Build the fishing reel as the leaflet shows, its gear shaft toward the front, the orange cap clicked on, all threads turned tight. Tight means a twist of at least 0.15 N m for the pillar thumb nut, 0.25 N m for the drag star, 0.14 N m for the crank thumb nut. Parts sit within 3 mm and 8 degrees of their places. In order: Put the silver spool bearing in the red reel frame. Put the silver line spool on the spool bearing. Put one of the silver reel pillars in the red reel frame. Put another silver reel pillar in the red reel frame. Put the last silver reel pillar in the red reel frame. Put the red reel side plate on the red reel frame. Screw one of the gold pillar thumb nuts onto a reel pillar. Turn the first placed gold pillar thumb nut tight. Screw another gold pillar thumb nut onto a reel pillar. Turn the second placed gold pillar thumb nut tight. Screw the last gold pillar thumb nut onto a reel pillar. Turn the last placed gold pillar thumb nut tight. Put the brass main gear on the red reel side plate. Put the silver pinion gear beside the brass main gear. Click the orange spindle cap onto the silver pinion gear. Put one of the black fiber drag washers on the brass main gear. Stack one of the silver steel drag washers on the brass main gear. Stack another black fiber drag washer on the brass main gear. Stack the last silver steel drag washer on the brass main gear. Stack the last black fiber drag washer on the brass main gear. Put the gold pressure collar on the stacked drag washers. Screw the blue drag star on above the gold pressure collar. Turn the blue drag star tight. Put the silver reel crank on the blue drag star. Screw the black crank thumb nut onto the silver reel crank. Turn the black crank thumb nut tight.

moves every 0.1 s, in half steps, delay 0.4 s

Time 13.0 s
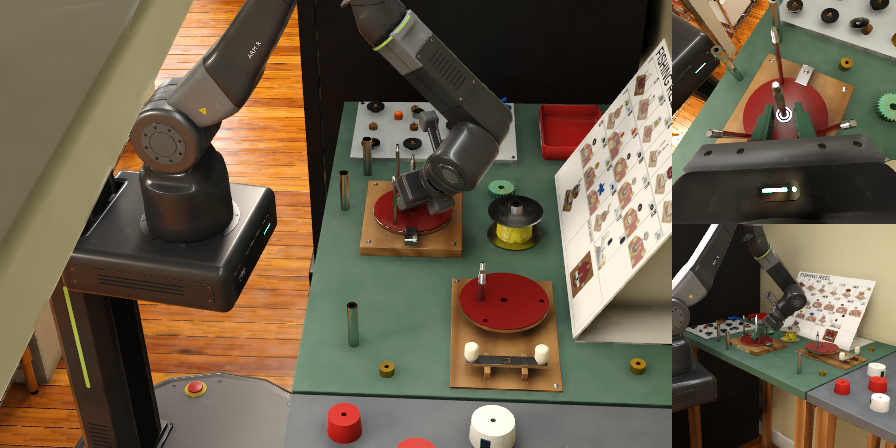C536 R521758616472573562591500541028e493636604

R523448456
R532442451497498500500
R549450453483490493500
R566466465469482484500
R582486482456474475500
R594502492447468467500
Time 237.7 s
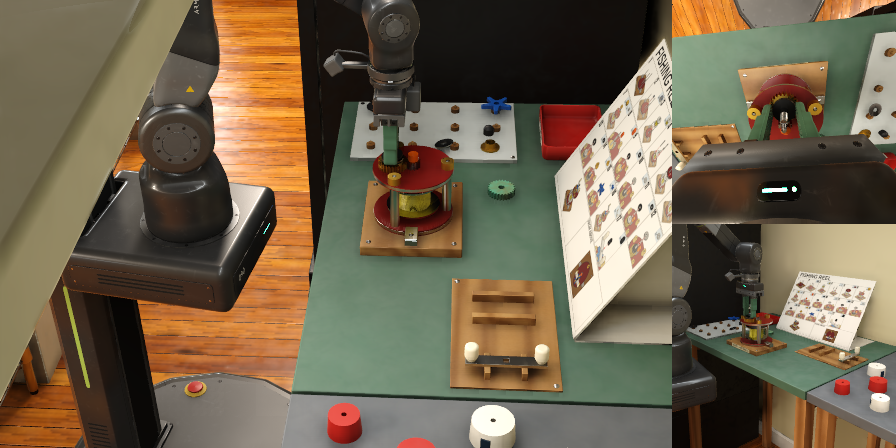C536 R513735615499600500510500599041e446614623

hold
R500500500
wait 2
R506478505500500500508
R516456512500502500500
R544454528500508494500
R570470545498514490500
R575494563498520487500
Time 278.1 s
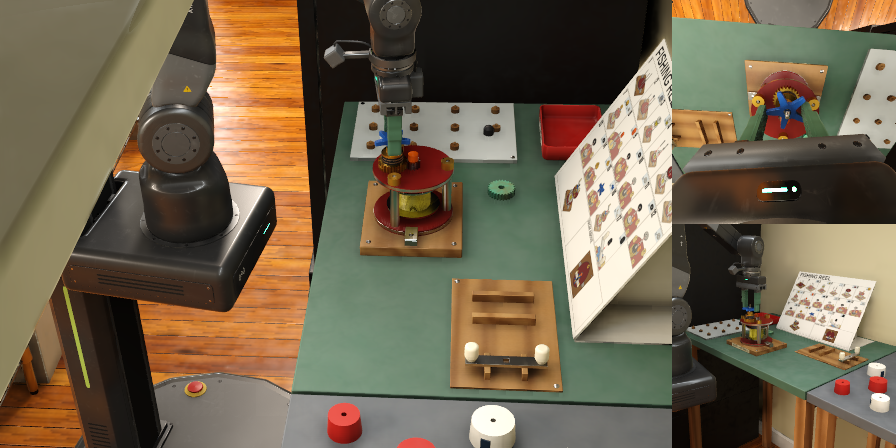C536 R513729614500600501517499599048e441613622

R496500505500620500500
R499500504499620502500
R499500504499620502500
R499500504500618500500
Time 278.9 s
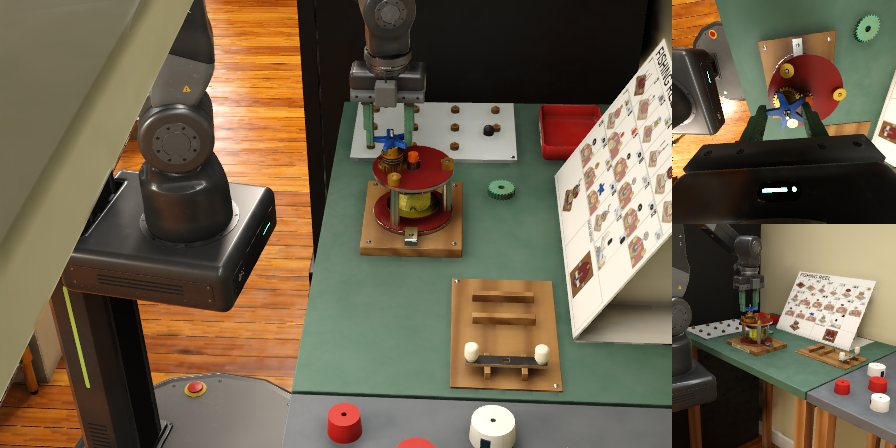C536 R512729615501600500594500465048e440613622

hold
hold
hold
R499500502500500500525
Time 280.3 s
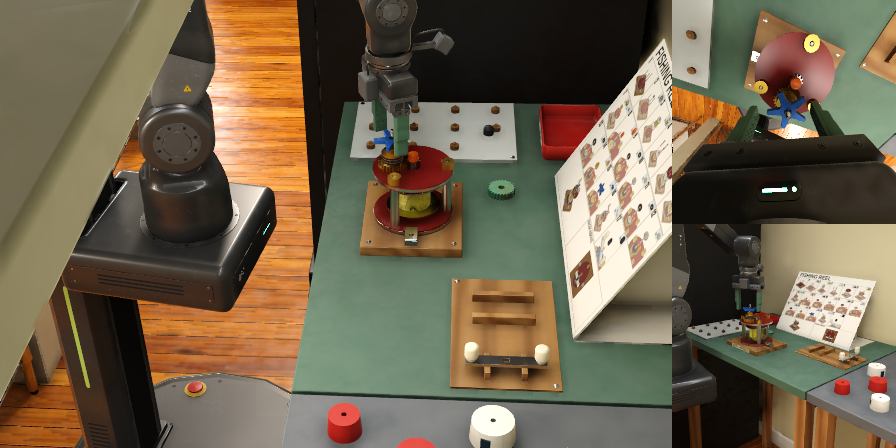C536 R513729616501600500541500409073e440613623

R498500496500382500500
R500500497500382500500
R503500497500382500500
R503498497500382500500
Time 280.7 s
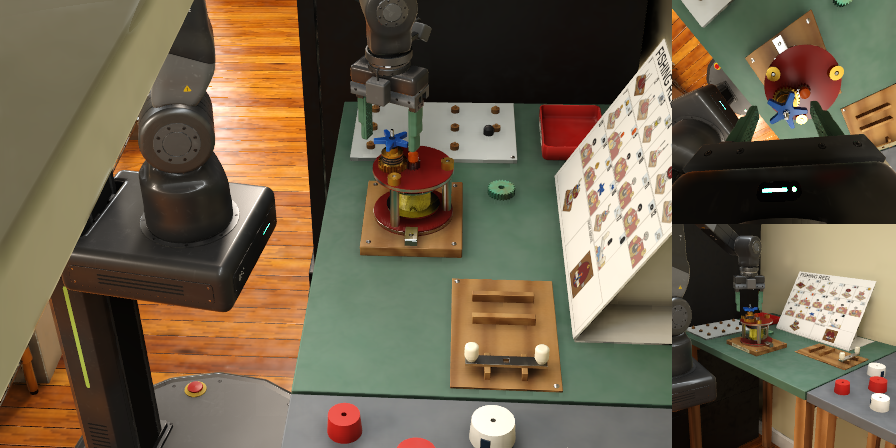C536 R513729615501600500594499467073e440613623

R501498498499382502500
R502500501499382502500
R502500501500382500500
R502500501500382500500
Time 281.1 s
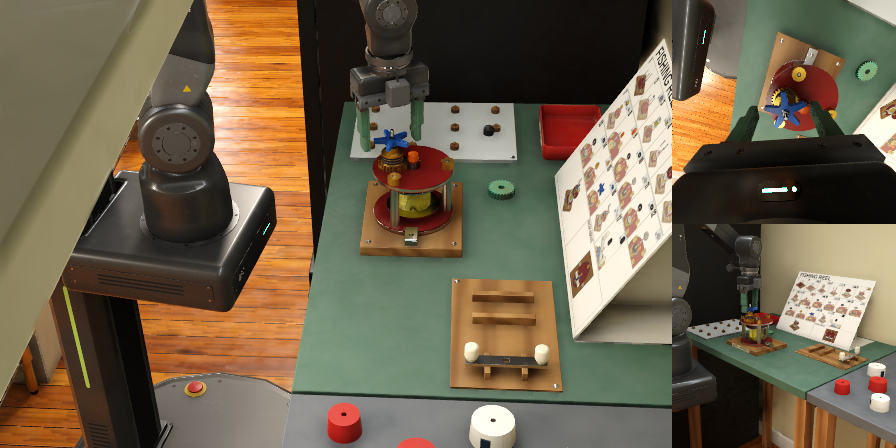C536 R513729615501600500586499551073e440613622

R499500502500382500500
R499500502499382502500
R499498502500382500500
R497498500500382500500
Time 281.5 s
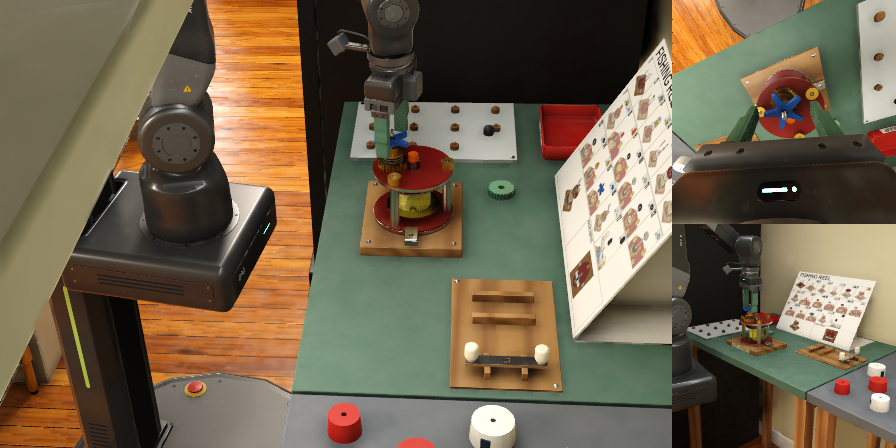C536 R513729615501600500517500599073e441613623

R497500500500382500500
R497500500500382500500
R496500499500382500500
R497500497500382500500
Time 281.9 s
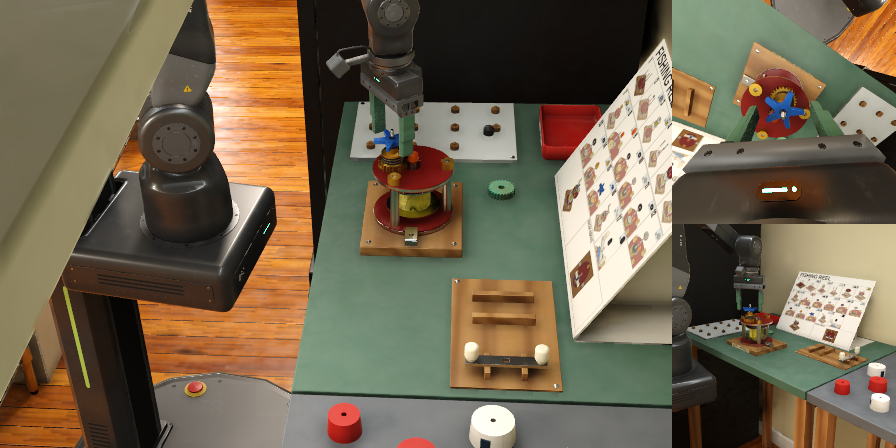C536 R513729615501600500436500576073e441613623

R497500497500382500500
R498498496500382500500
R498498496500382500500
R501500496500382500500
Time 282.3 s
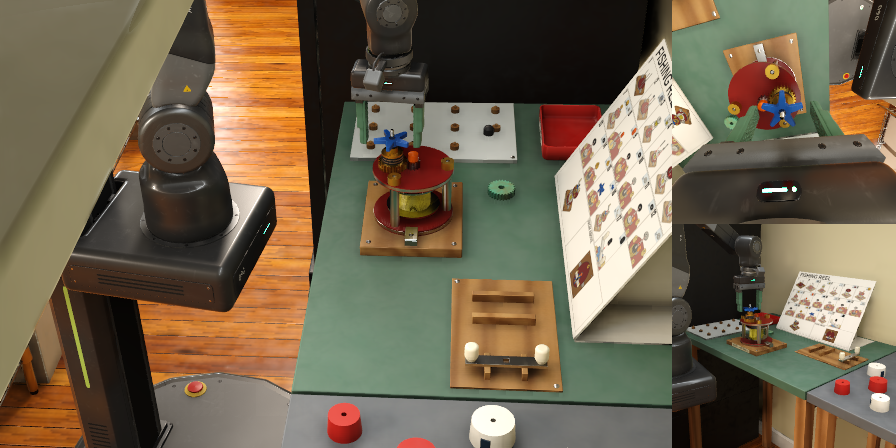C536 R513729615500600500400500500073e440613622

R501500496500382500500
R501500496500408500500
R501500498500454500500
R500500500
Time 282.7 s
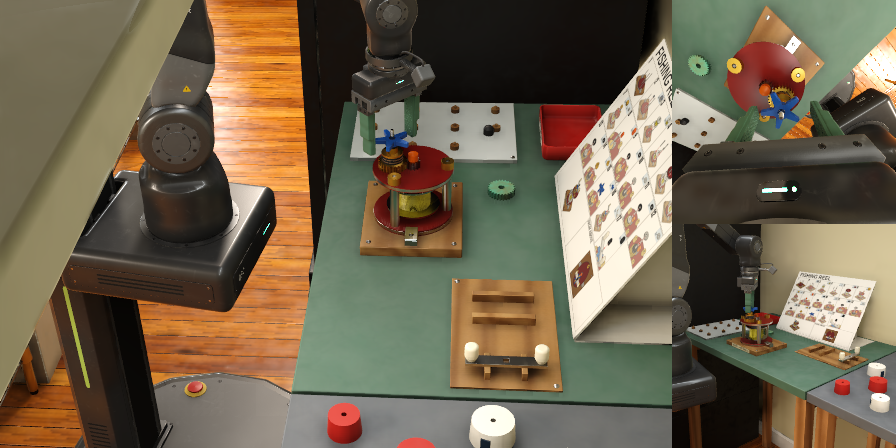C536 R513729614500600500435500424073e441613622

hold
hold
R500498500500500500460
R500498500500500500460
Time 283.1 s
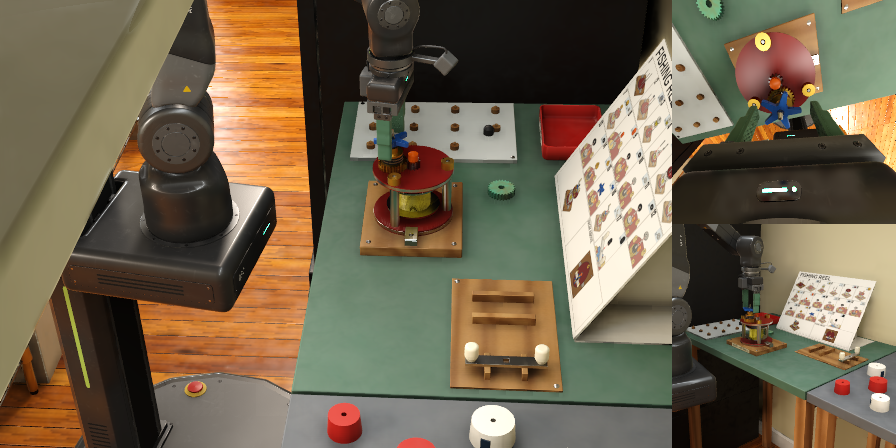C536 R513729614500600500472500404073e441613622

R499500502500500500460
hold
R498500499
R498500499500502500460
R500500500500502500490
R500500500500500500490
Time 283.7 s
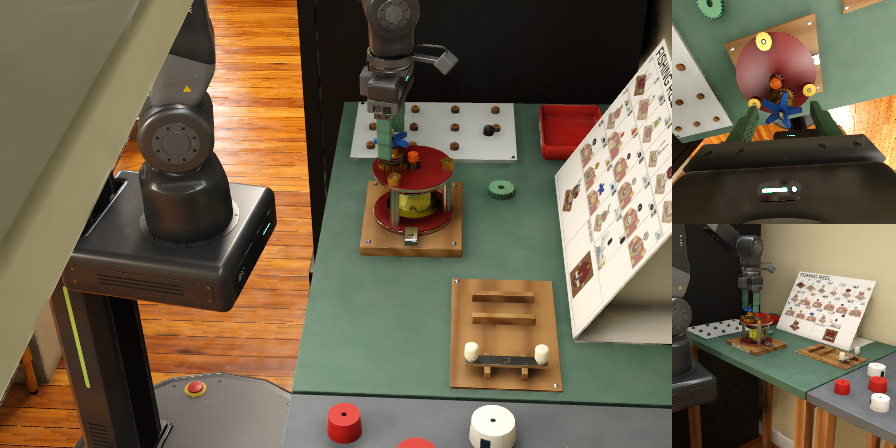C536 R513729614500600500472500404058e441613622

R497500500500526500490
R496500502500572500500
R496500502500606500500
R496500505500618500500
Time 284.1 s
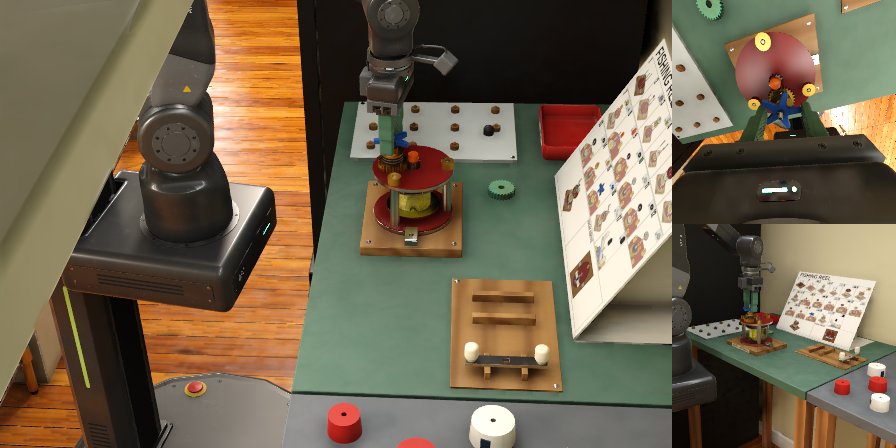C536 R513729614500600500472500404048e441613622

R496500505500618500500
R497500503500618500500
R499500504500620500500
R499500504499620502500
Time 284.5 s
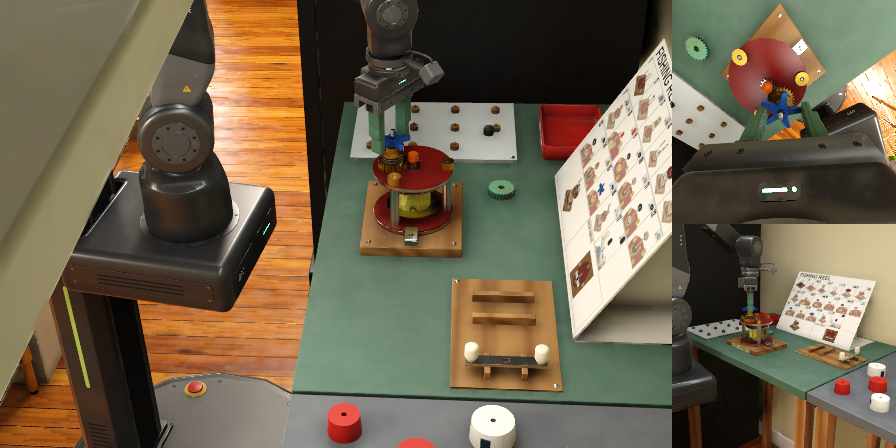C536 R512729614500600500418500442048e440613622

R502500504499620502500
R502500504500618500500
R502500504500618500500
R503500503500620500500
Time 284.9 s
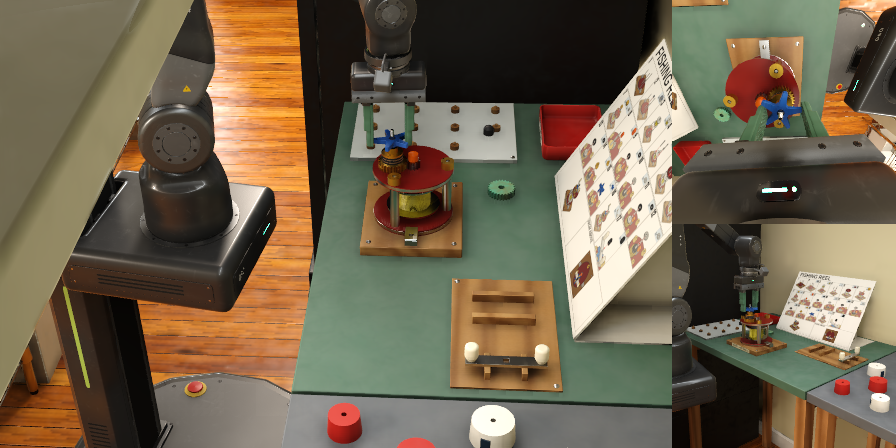C536 R512729615500600500403500526048e440613623

R503500503500620500500
R503500500499618502500
R503500500499618502500
R503500500500620500500
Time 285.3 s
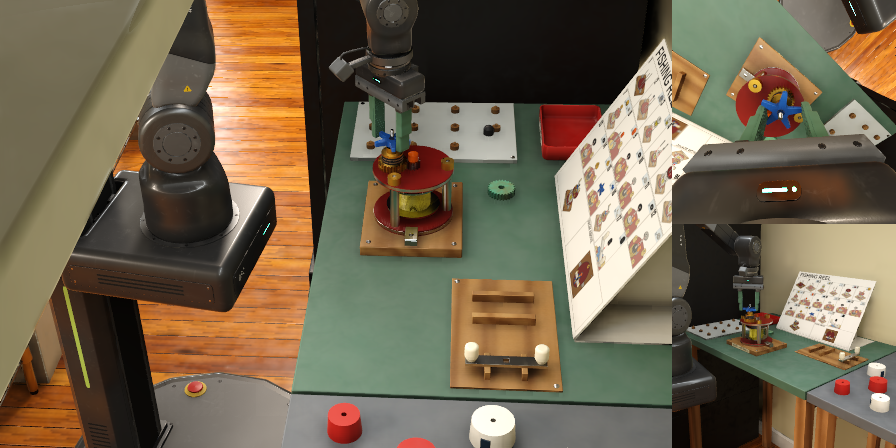C536 R513729616500600500458500591048e441613623

R503500497498620499500
R503500497499620502500
R501500496499620502500
R501500496497618500500
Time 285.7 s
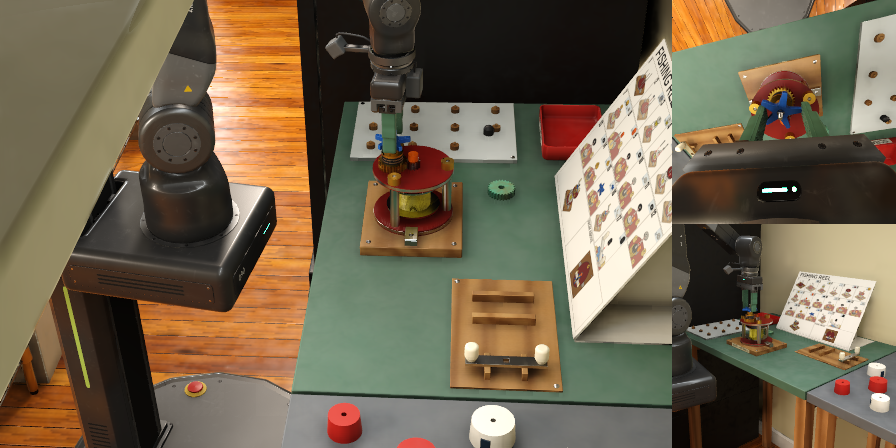C536 R514729616500600500542500591048e441613623

R498500496499618502500
R498500496499620502500
R498500496500620500500
R495500496500620500500
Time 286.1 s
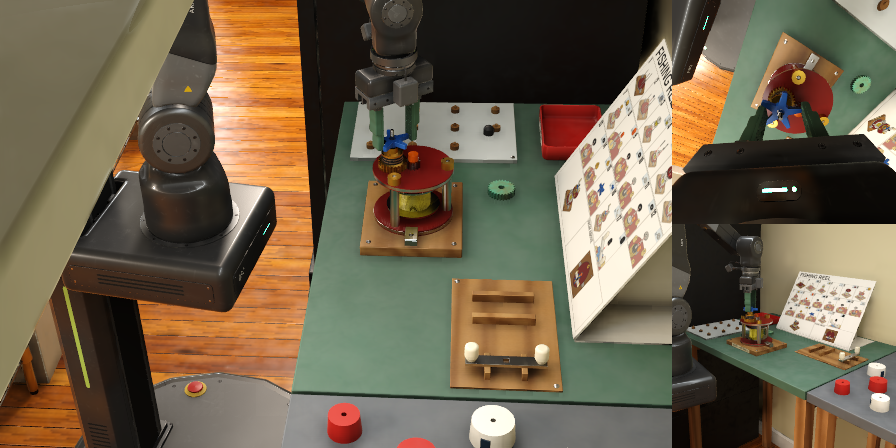C536 R514729615500600500597500525048e442613623

R495500496499618502500
R494500498499618502500
R496500499500594500500
R497500500500548500500
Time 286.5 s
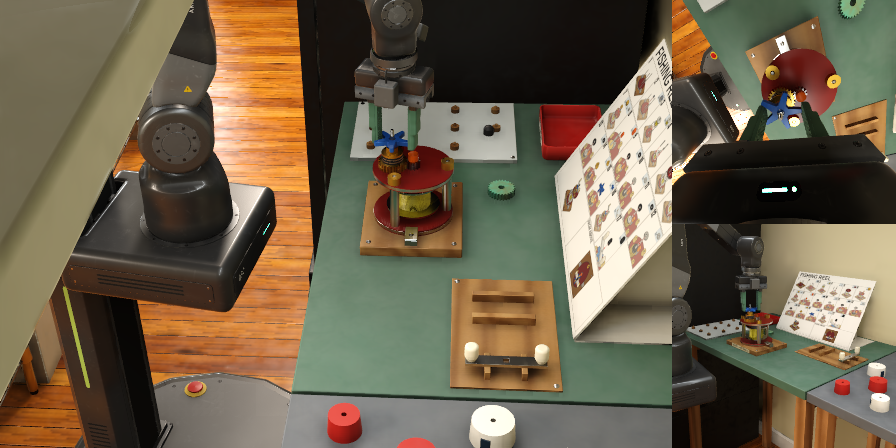C536 R514729614500600500581500442048e442613623

hold
hold
R499500502500500500525
hold
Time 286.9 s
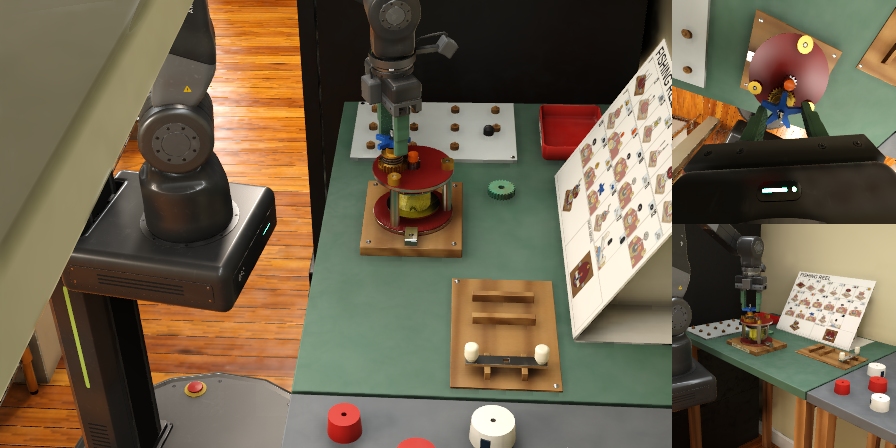C536 R514729614500600500530500405048e442613622

hold
hold
hold
hold
R498500499500492500500
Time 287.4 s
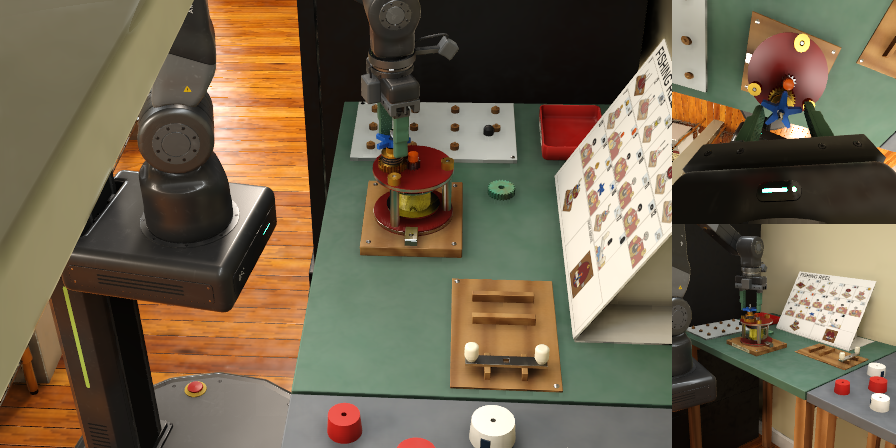C536 R514730614500600500530500405073e442613623

R501500498500452500500
R503498500500410500500
R503498503500390500500
R502500504500386500500
R502500504500386500500
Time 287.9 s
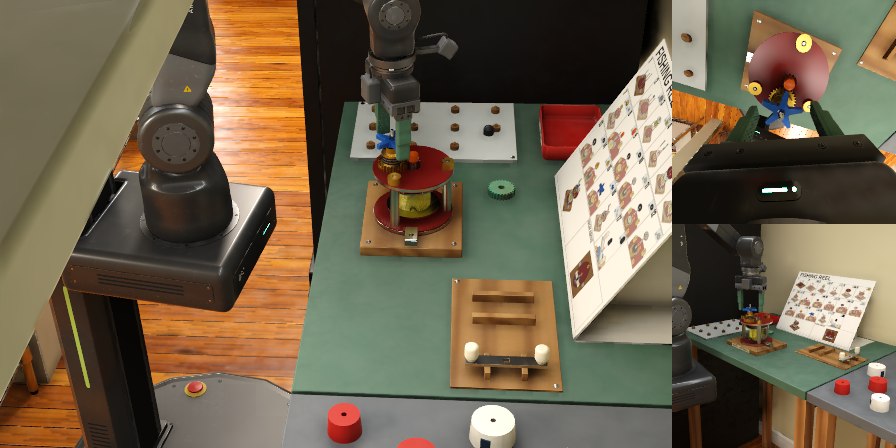C536 R514730614500600500543500410073e442613623

R500500503500386500500
R500498503502386501500
R499498504502386501500
R499500504500386500500
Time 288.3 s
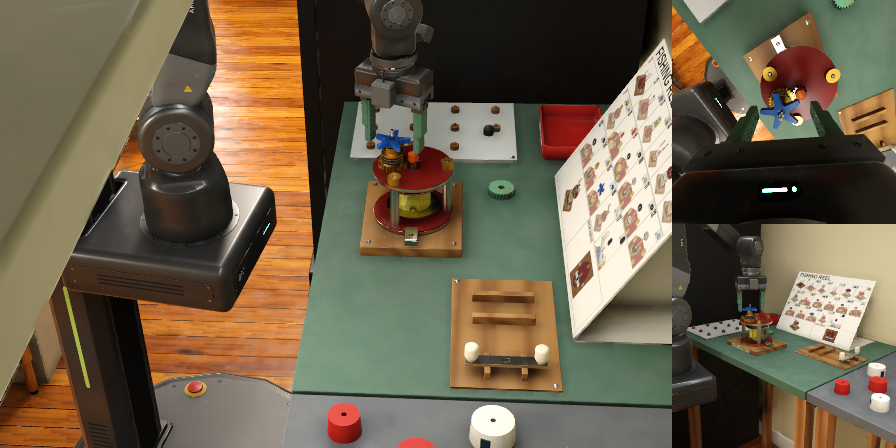C536 R514730615500600500596500470073e442613623

R496500505500386500500
R495500503500386500500
R496500502500386500500
R494500500500386500500
